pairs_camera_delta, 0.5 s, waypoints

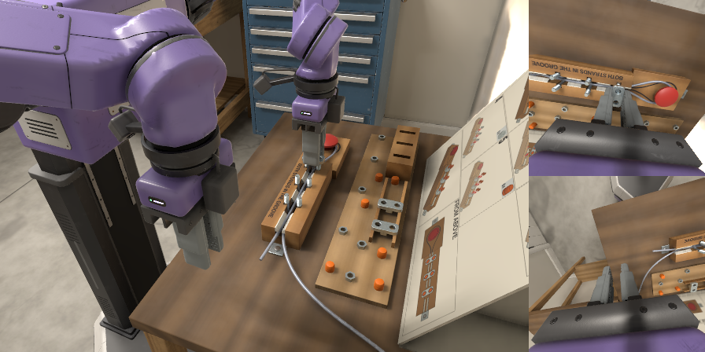R -68 81 445, 5 80 60, 43 -56 71, 18. L 89 -40 714, 5 80 60, 39 -57 72, 19. Base. Camera 472, -5 -80 -60

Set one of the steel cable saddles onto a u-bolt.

R: position x=+0 y=+0 z=+0 | L: position x=-1 y=+14 z=+13 rotation rx=+0.2 ry=-0.1 rz=-0.3 grip=-19 | base forward=+0 left=+0 turn_left=-0.1
